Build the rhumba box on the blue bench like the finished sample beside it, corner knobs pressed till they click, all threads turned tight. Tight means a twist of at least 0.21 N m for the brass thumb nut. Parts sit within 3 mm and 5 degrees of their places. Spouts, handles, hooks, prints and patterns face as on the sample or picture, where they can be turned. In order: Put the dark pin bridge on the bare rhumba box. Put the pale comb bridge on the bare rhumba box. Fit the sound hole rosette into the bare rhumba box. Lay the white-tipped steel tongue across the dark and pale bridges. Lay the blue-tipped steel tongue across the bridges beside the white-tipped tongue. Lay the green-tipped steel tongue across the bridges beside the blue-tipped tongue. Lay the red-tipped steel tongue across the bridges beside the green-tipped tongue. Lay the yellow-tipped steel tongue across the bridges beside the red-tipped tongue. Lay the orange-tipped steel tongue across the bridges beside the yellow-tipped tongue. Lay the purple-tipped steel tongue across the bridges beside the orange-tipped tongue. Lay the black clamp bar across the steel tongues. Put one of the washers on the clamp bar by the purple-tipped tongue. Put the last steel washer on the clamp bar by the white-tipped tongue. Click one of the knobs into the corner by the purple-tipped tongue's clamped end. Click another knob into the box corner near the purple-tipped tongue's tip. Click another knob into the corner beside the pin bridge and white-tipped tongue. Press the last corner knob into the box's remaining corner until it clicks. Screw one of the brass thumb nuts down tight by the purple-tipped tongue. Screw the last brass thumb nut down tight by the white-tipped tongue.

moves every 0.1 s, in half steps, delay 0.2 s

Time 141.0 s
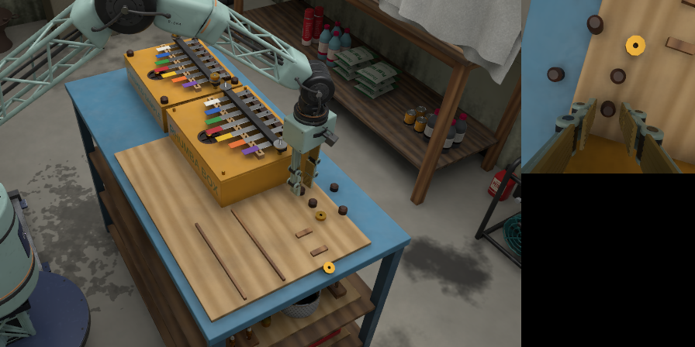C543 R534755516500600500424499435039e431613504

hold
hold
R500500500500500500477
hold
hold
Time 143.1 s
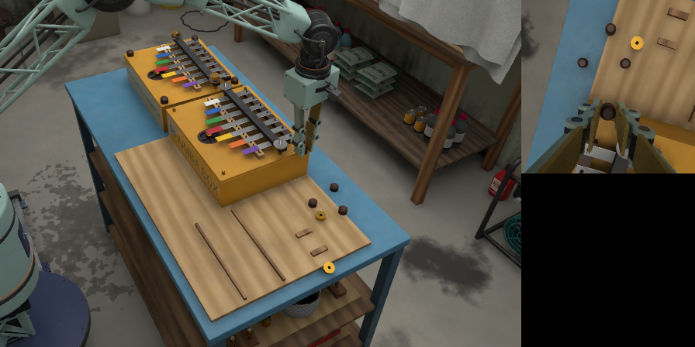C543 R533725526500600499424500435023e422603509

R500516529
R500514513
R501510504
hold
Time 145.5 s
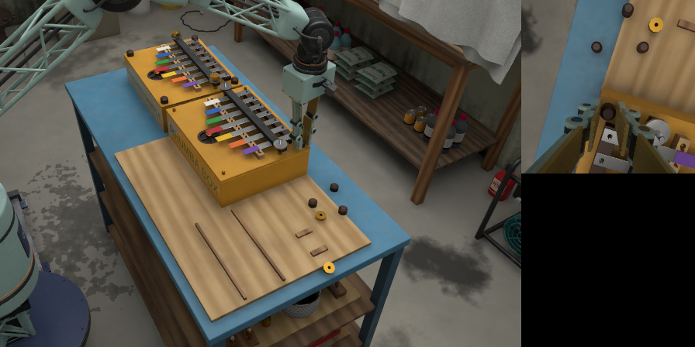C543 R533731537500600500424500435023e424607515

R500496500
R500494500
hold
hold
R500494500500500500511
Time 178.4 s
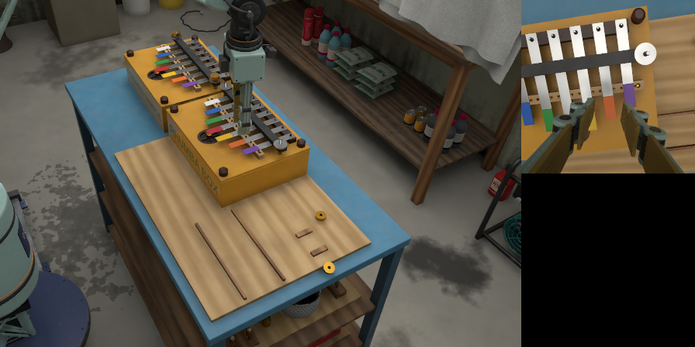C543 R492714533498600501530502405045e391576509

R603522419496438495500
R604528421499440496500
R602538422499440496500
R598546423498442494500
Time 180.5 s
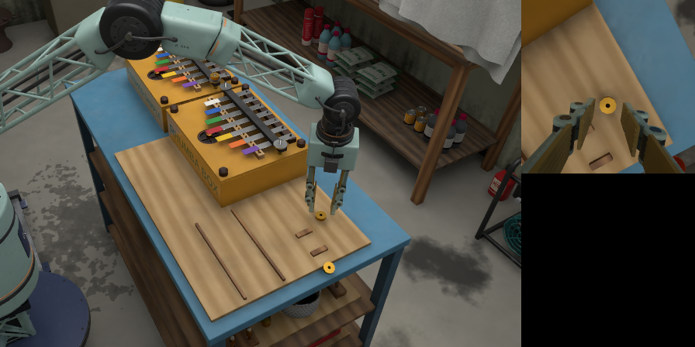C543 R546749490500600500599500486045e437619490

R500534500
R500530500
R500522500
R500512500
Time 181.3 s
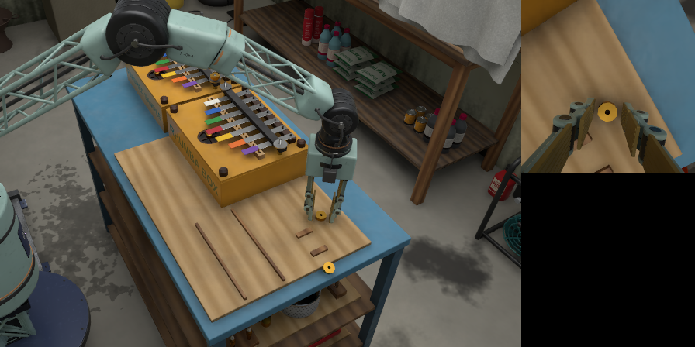C543 R546758491500600500599500486045e439623490

hold
hold
R500496500500500500492
R498484501
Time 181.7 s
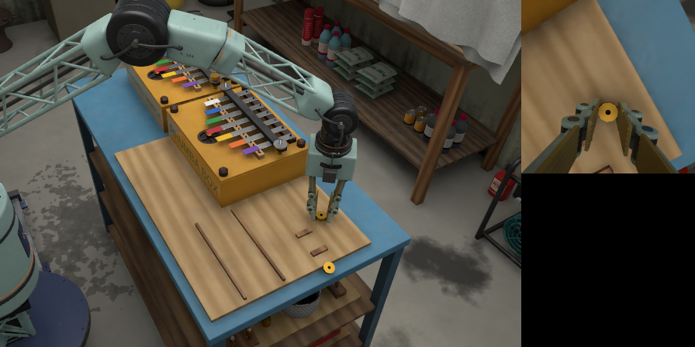C543 R546758491500600500599500486029e439623490

R497466503500496500500
R489446514500482500500
R481430527500466500500
R467416543498448501500
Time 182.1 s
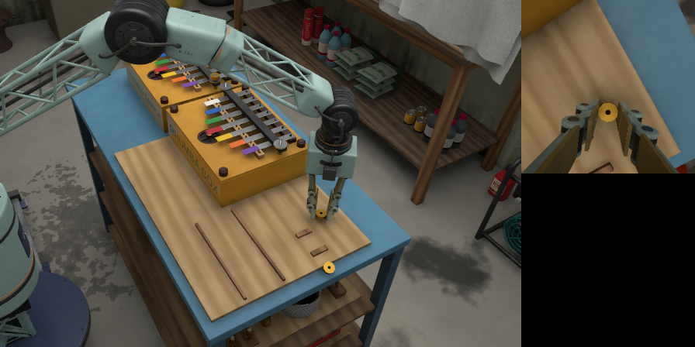C543 R546754491500600500599500487029e438621490

R460410554498432501500
R454410562499422502500
R452414562501420504500
R452422564501418504500
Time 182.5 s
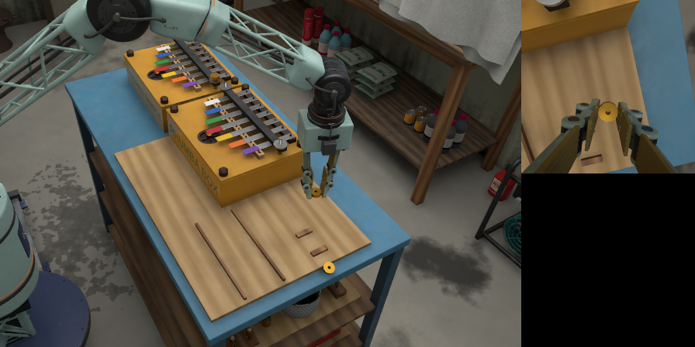C543 R540739499501600500598499522029e429610494

R452428564501418504500
R452434564501418504500
R452442562501420504500
R455454559501424502500
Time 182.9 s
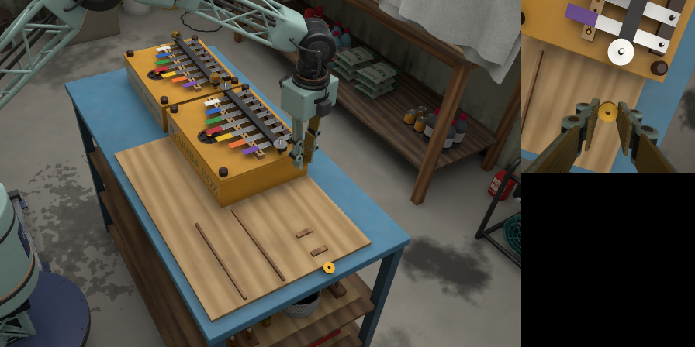C543 R530722511501600500570499572029e418598501

R460470554501432502500
R467488543501444502500
R474508533501458504500
R487518519501476504500
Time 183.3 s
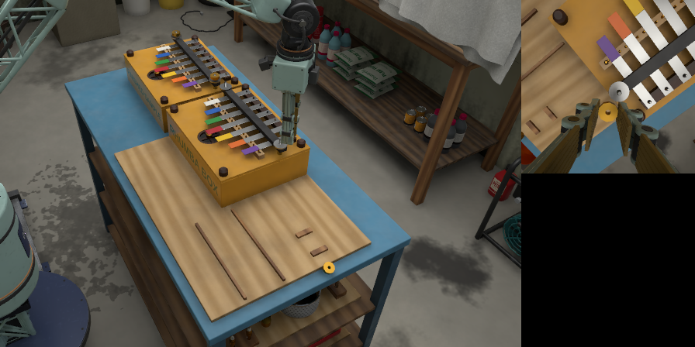C543 R521712524501600499522500598029e409590506

R494520508501490502500
R499512502
R498502501502500499500
R500498500
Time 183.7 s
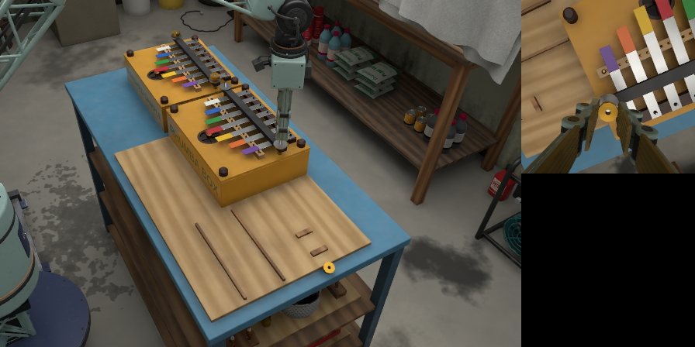C543 R517715528500600499502501600029e409589509

hold
hold
R500504500
R500508500
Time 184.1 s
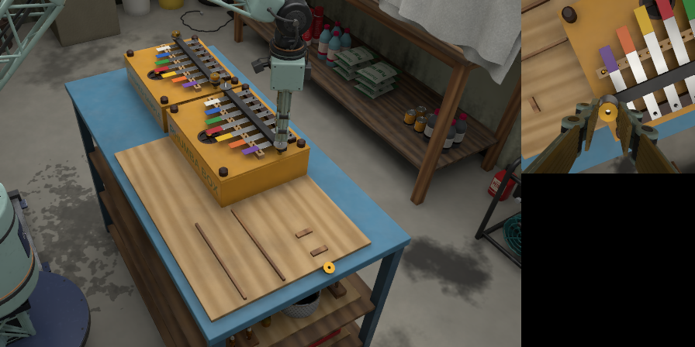C543 R517716528500600500502500600029e408589508

R500512500
R500512500
R500514500
R502514501
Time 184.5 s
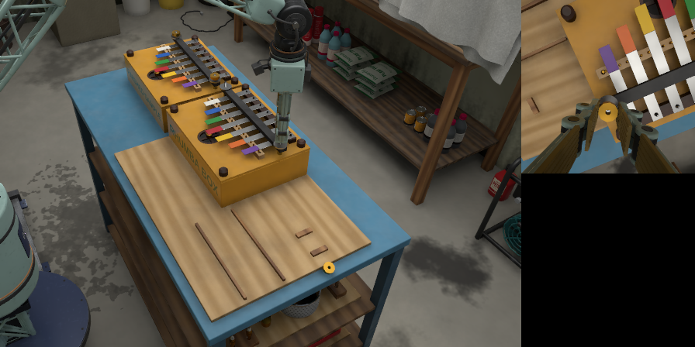C543 R517717528500600500502500600029e409590509

R502516501
R502514501
R502512501
hold
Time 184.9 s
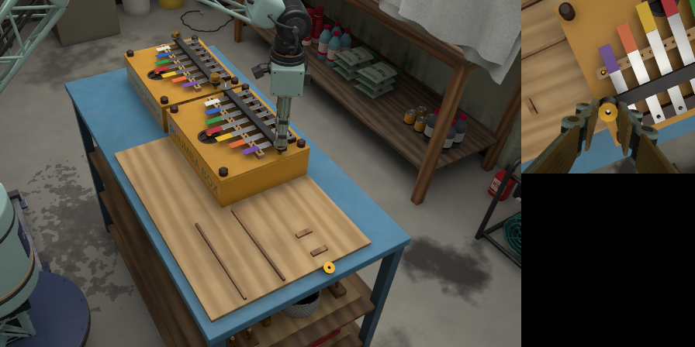C543 R517720528500600500502500600029e410591509

hold
R502504501499516498500
R502506501499534498500
R502506499500556500500
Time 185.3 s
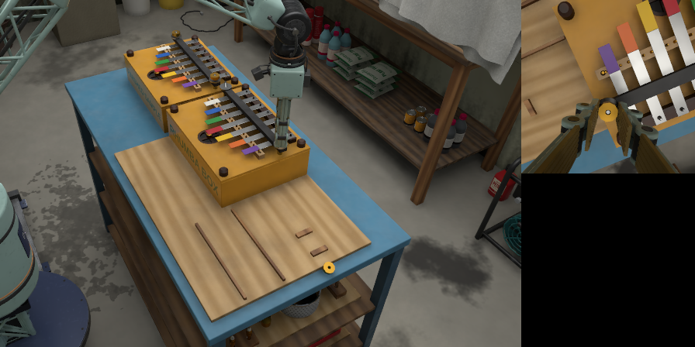C543 R517721528500600500502500600029e410591509

R502506499500574500500
R502506499500584500500
R502506499500584500500
R502506499500584500500
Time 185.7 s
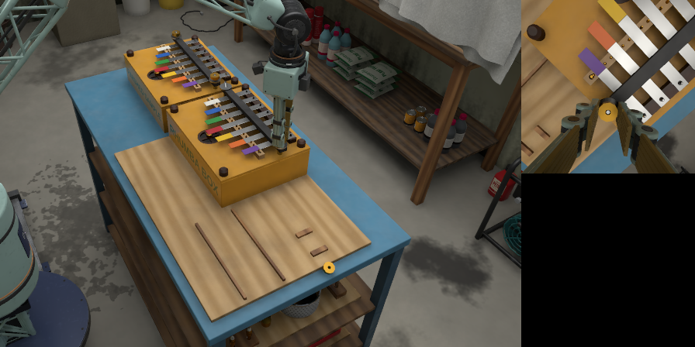C543 R517721528500600500544500590029e410591509

R502506499500586500500
R502506499500586500500
R502506499500584500500
R502506499500584500500
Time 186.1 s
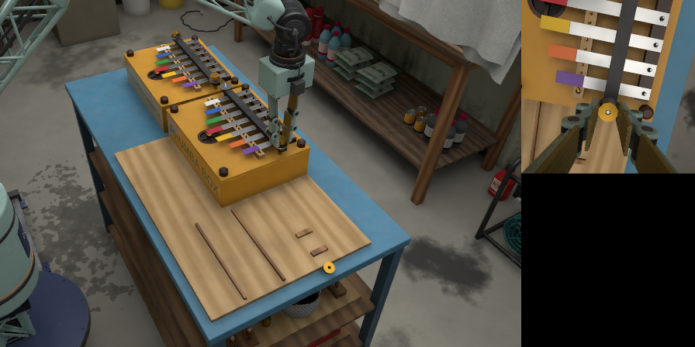C543 R517721528500600500583500556029e410591509

R500506500500586500500
R500506500500586500500
R500506500500584500500
R500506500500584500500
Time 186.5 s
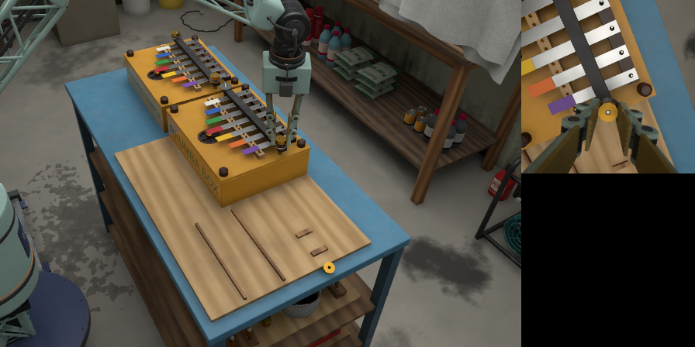C543 R517721528500600500600500491029e410591509

R500506500500586500500
R500506500500586500500
R500506500500586500500
R500506500500584500500
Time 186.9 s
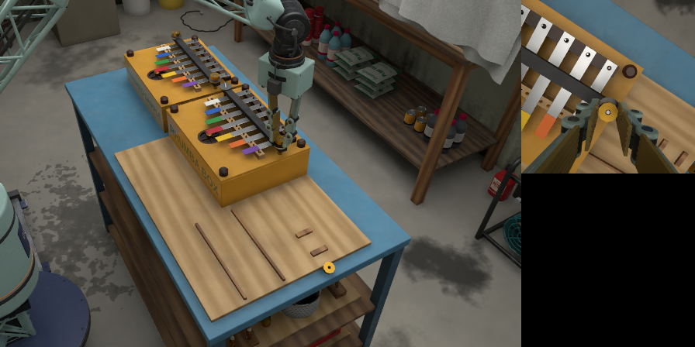C543 R517721528500600500577500436029e410590509

R500506500500584500500
R500506500500584500500
R500506500500586500500
R500506500500586500500
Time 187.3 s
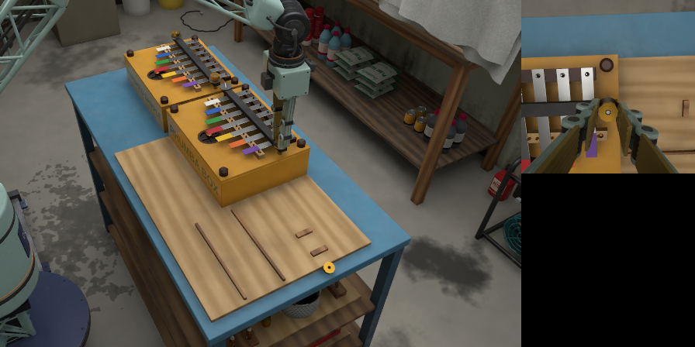C543 R517721528501600500528500404029e410590509

R500506500500586500500
R500506500500584500500
R500506500500584500500
R500506500500584500500
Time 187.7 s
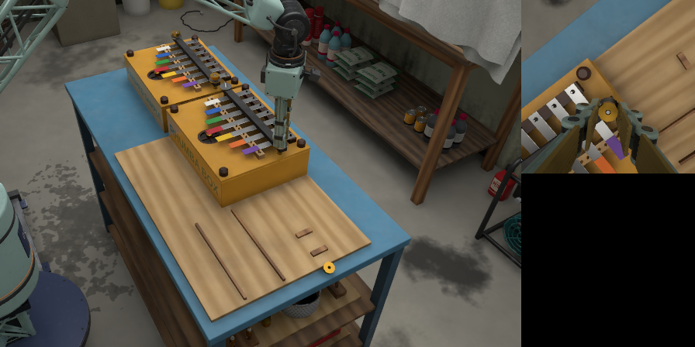C543 R517721528500600500468500405029e410590509

R501506502500586500500
R501506502500586500500
R501506502500584500500
R501506502500584500500
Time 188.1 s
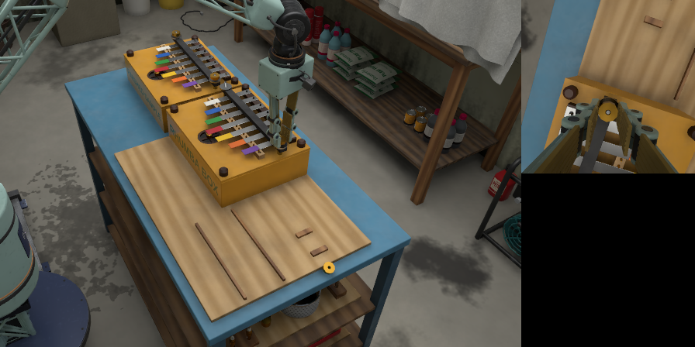C543 R517721528500600499420500440029e410591509

R501504502502586499500
R501504502502586499500
R501504502500584500500
R501504502500584500500
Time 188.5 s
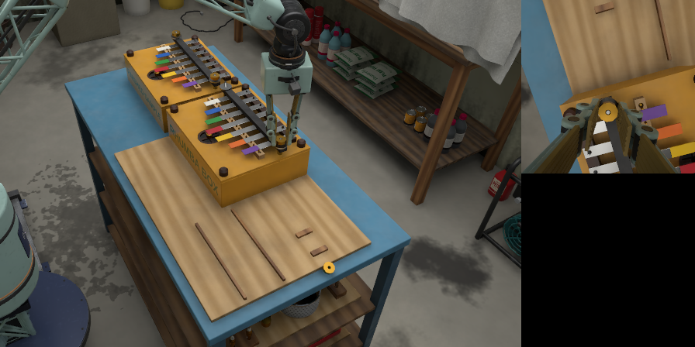C543 R517721528500600500400500496029e410591509

R501504502502586499500
R501504502502586499500
R501504502500578500500
R502504501500560500500
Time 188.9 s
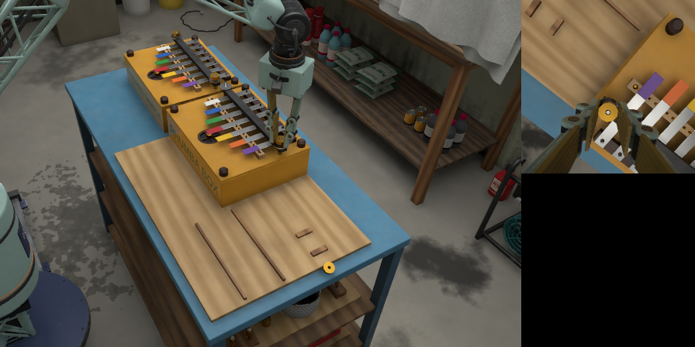C543 R517721528500600500415500553029e410591509

R502504501500540500500
R502504501500520500500
hold
hold
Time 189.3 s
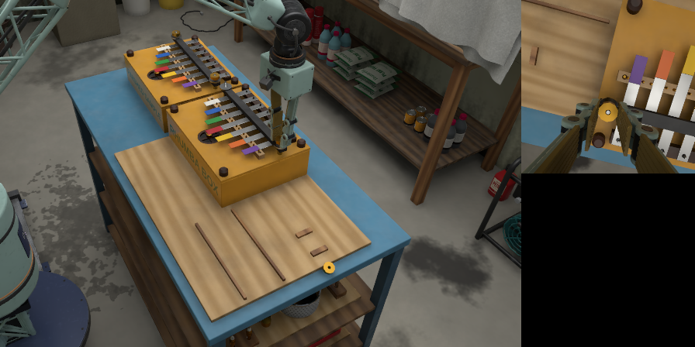C543 R517721528500600500441500581029e410591509

R502504501500500500510
hold
hold
hold
hold
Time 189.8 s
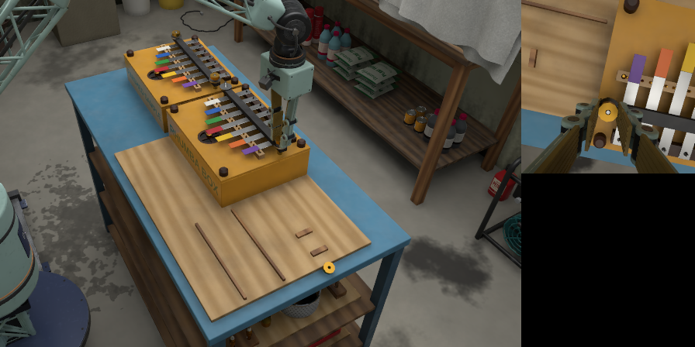C543 R517721528500600500442500582029e410591509

R498498501500488500500
R498494499500472500500
R499494498502448499500
R499498498502430499500
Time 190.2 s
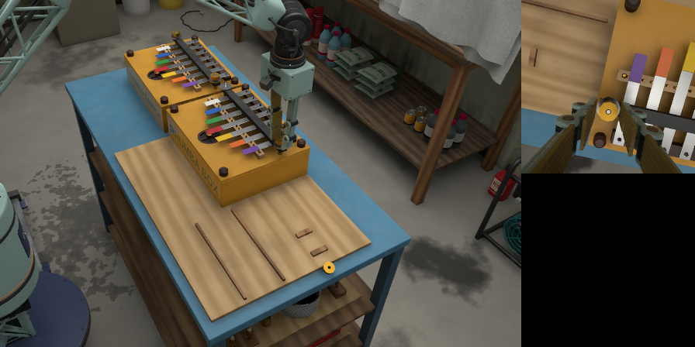C543 R517722528500600500440500580039e410591509

R500500500500418500500
R501500502500416500500
R500500500500416500500
R500502500500416500500
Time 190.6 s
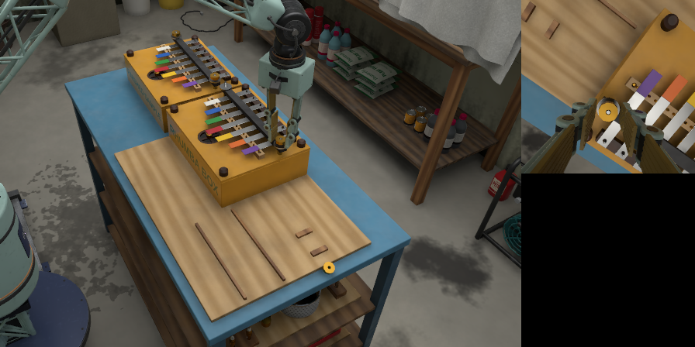C543 R517721528500600500411500545039e410591509

R500500500500416500500
R500500500500418500500
R500500500500418500500
R500500500500416500500
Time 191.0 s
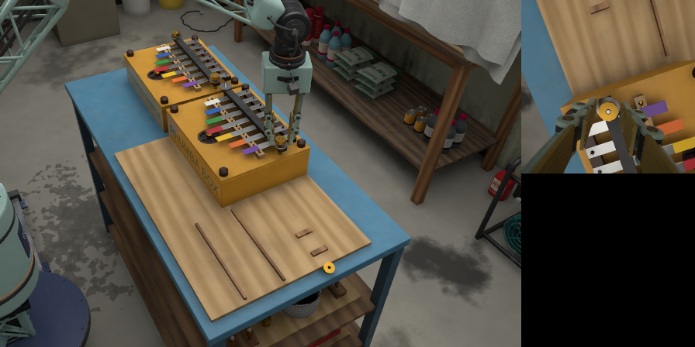C543 R517721528500600500400500494039e410591509

R500500500500416500500
R500500500500416500500
R500500500500418500500
R500500500500418500500
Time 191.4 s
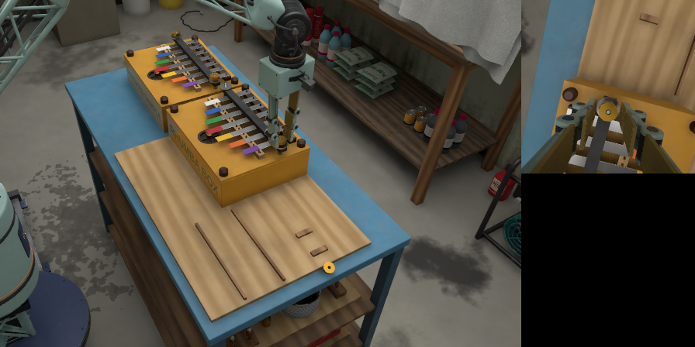C543 R517721528500600500426500433039e410591509

R500500500500416500500
R500500500500416500500
R500500500500416500500
R500500500500416500500
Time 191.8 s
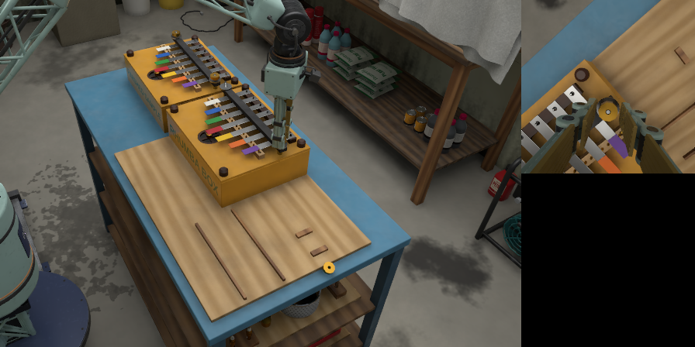C543 R517721528500600500477500403039e410591509

R500500500500416500500
R500500500500418500500
R500500500500418500500
R500500500500416500500
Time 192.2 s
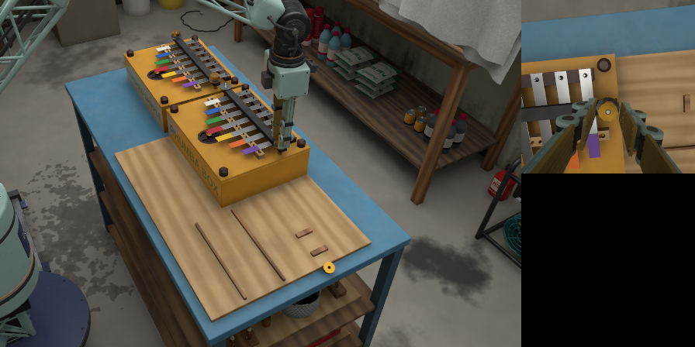C543 R517721528500600500536500407039e410591509

R500500500500416500500
R500500500500416500500
R500500500500418500500
R500500500500418500500
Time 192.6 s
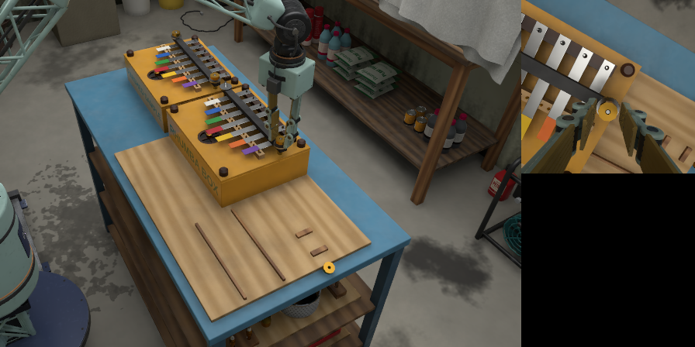C543 R517721528500600500583500444039e410591509

R500500500500416500500
R500500500500416500500
R500500500500416500500
R500500500500416500500
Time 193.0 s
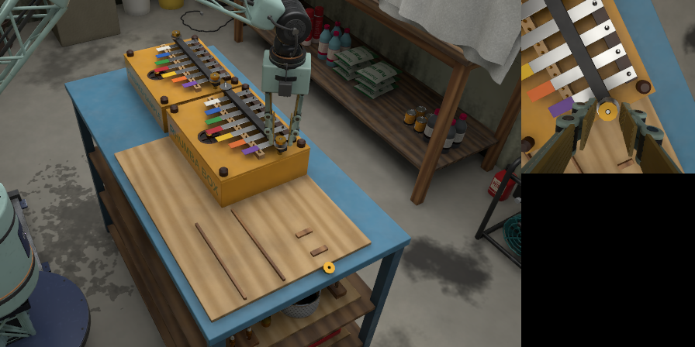C543 R517721528500600500600500500039e410591509

R500500500500418500500
R500500500500418500500
R500500500500416500500
R500500500500416500500
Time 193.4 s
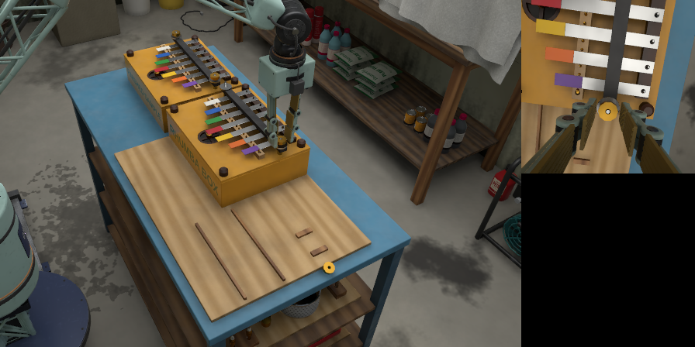C543 R517721528500600500582500557039e410591509

R500500500500416500500
R500500500500420500500
R500500500500436500500
R500500500500456500500
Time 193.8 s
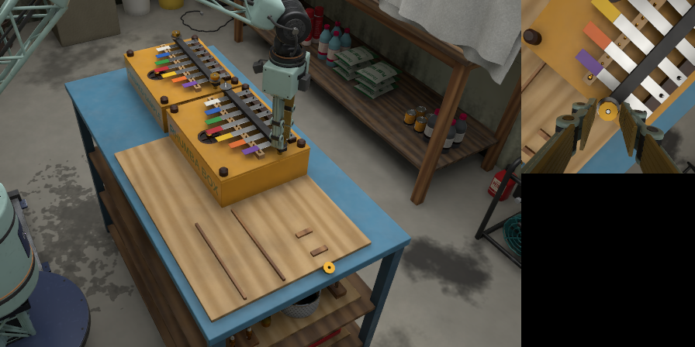C543 R517721528500600500536500593039e410591509

R500500500500478500500
hold
hold
R500500500500500500483
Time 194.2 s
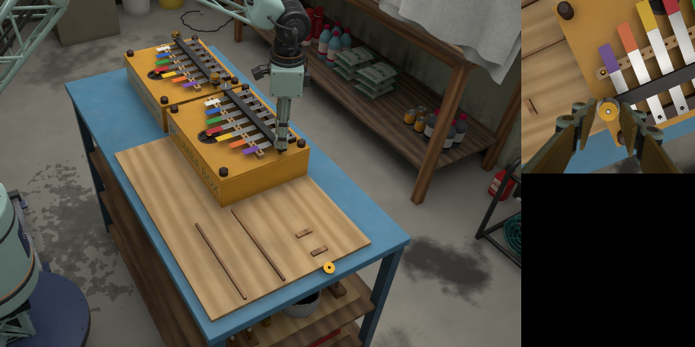C543 R517721528500600500502500600039e410591509

hold
hold
hold
hold
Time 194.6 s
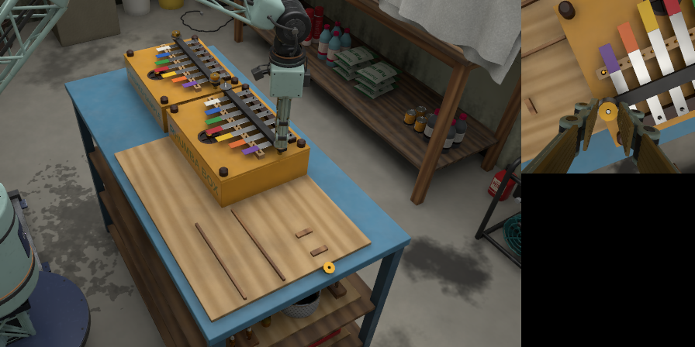C543 R517721528500600500501500600031e410591509

hold
R500500500500504500490
R500502500500518500500
R500502500500536500500
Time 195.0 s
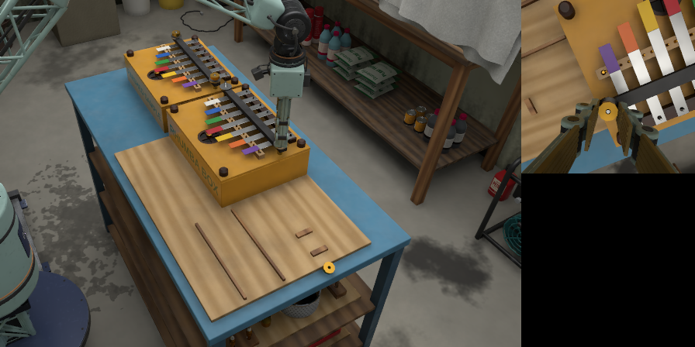C543 R517721528500600500501500600030e410591509

R500502500500558500500
R500502500500574500500
R500502500500582500500
R500502500500584500500
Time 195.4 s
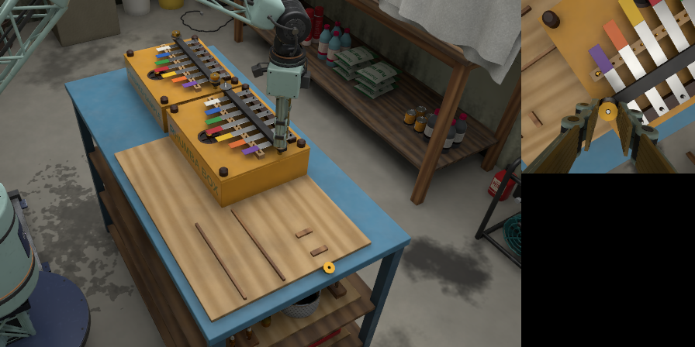C543 R517721528500600500525500597030e410591509

R500502500500584500500
R500502500500584500500
R500502500500584500500
R500502500500584500500
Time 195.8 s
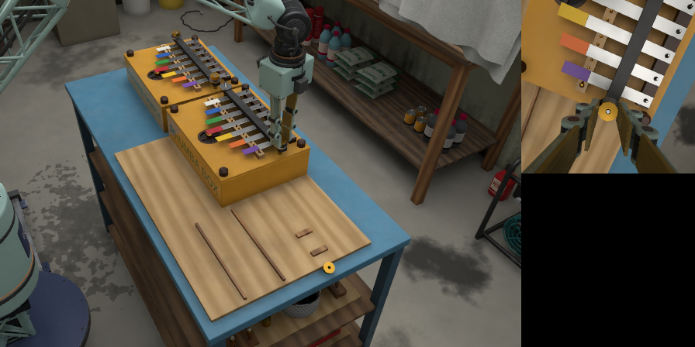C543 R517721528500600500575500566030e410591509

R500502500500584500500
R500502500500584500500
R500502500500582500500
R500502500500582500500
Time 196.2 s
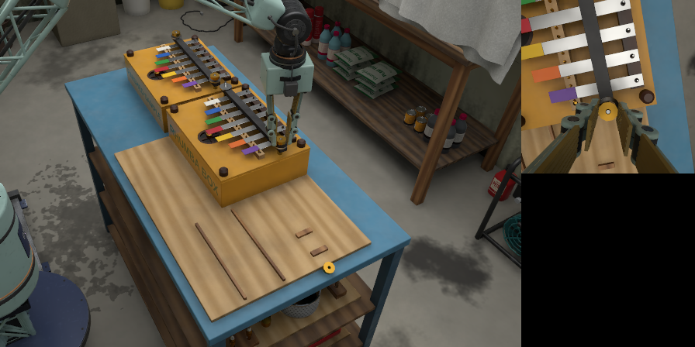C543 R517721528500600500599500511030e410591509

R500502500500584500500
R500502500500584500500
R500502500500584500500
R500502500500584500500
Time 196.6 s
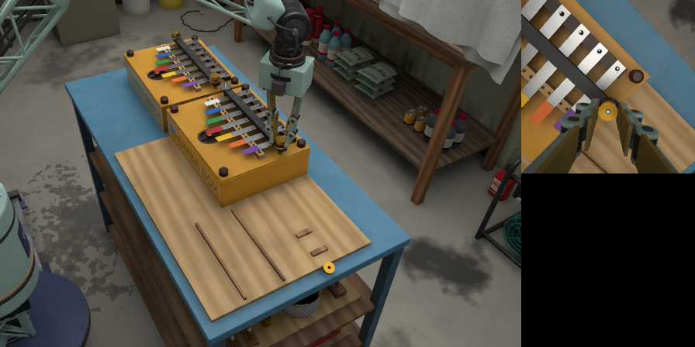C543 R517721528500600500589500454030e410591509

R502502499500584500500
R502502499500584500500
R502502499500582500500
R502502499500582500500
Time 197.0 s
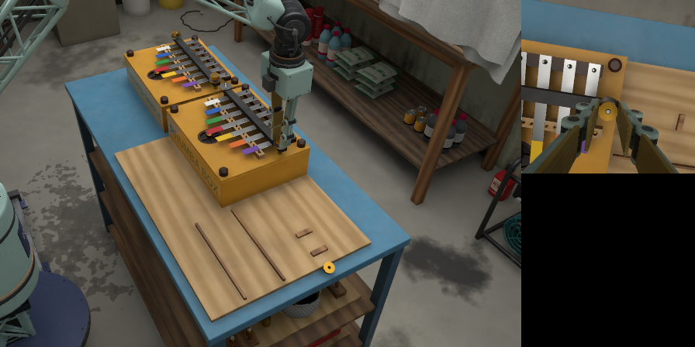C543 R517721528500600500546500411030e410591509

R502502499498584501500
R502502499498584501500
R502502499500584500500
R502500499500584500500
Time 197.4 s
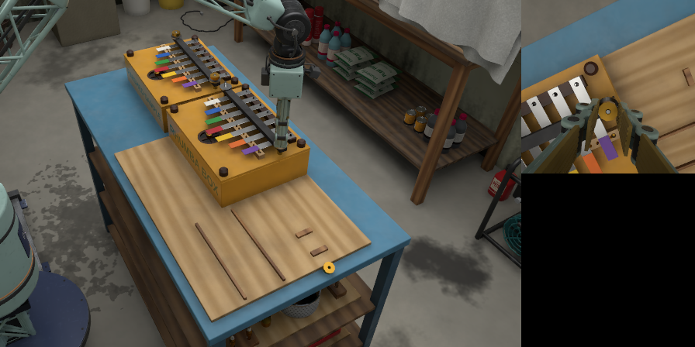C543 R517721528500600500488500401030e410591509

R502500499498584501500
R502500499498584501500
R502500499500584500500
R502500499500582500500
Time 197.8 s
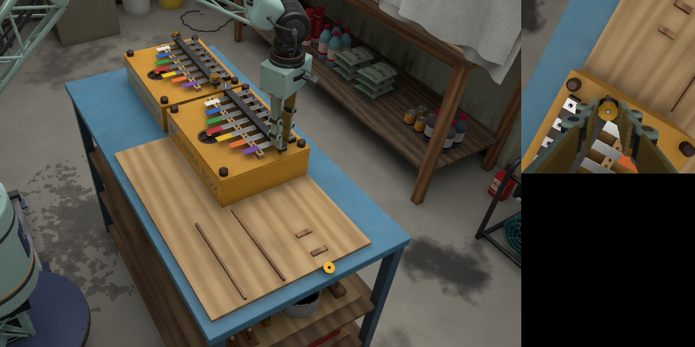C543 R517721528500600500434500425030e410590509

R502500499500582500500
R502500499500584500500
R502500499500584500500
R502500499500584500500
